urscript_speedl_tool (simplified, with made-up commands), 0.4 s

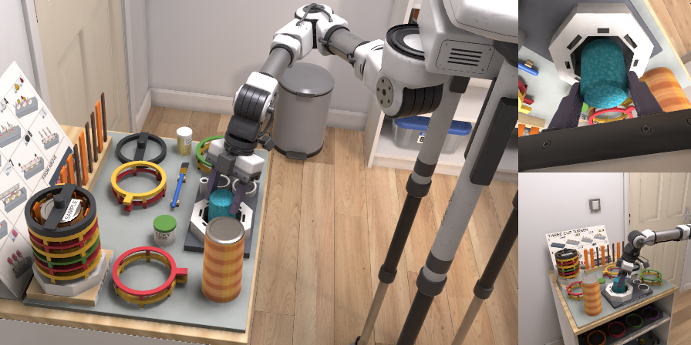R -5 901 972, -21 93 -29, 81 0 -59, 55. Base. Camera 1005, 5 64 76, 100 -8 0

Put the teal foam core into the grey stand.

speedl(in_tool([0.009, 0.000, 0.023, 0.00, 0.00, 0.00]), a=5)
rq_move(141)
set_base([0.000, 0.000, 0.000])
